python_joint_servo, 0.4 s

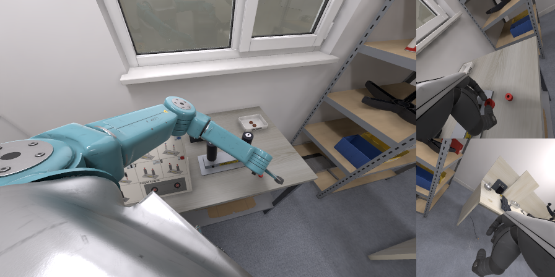R joints 94 58 -89 107 -126 104 -70, 504 -379 281, 0 0 -100, 41 -91 0, 22, tips 16 21 106, 17 72 108, 6 44 74. L joints 76 19 -105 93 30 -73 100, 510 61 80, 0 0 -100, -99 -13 0, 6, tips 18 -31 107, 18 -60 109, 6 -44 63. Torso joints 334. Base. Head 36 48. Camera 123 46 639, 54 39 -74, 59 -81 0
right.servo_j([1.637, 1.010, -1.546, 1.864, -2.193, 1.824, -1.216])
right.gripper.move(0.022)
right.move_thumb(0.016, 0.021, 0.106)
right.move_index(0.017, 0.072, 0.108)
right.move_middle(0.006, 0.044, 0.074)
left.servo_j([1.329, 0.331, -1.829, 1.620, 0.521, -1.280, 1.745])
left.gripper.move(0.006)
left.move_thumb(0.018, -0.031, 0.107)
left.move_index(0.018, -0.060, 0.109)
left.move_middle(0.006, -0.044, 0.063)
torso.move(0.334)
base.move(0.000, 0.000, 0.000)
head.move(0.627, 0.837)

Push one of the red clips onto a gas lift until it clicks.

right.servo_j([1.634, 1.010, -1.548, 1.864, -2.195, 1.821, -1.214])
left.servo_j([1.467, 0.374, -1.694, 1.690, 0.716, -1.535, 1.799])
left.gripper.move(0.000)
left.move_thumb(0.018, -0.038, 0.104)
left.move_index(0.020, -0.052, 0.104)
left.move_middle(0.006, -0.045, 0.063)
torso.move(0.335)
head.move(0.626, 0.836)
